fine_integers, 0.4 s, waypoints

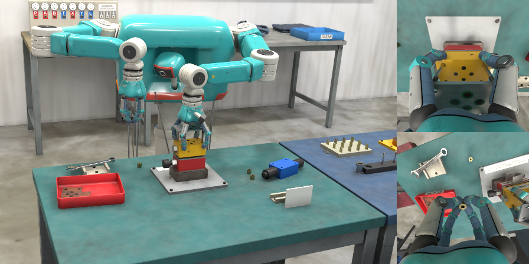R 446 -188 195, -1 -1 -100, 76 66 -1, 7, tips 0 -10 122, 11 0 123, 0 10 123, -12 0 123. L 483 -8 125, 1 0 -100, 84 -55 1, 76, tips 0 45 123, 46 0 123, 0 -44 123, -44 0 123. Base. Camera 1977 -307 707, -92 20 -34, 19 98 5
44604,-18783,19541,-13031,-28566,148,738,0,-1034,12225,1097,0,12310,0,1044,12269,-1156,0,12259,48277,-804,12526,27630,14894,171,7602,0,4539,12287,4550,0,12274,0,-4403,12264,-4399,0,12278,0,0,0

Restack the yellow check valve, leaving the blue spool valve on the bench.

44651,-18813,19513,-13030,-28564,144,0,0,173,11462,-808,-300,11206,0,-848,11074,739,-300,11068,48167,-855,11782,27625,14949,114,8168,0,4933,12270,4904,0,12273,0,-4768,12269,-4749,0,12285,-1,-2,4
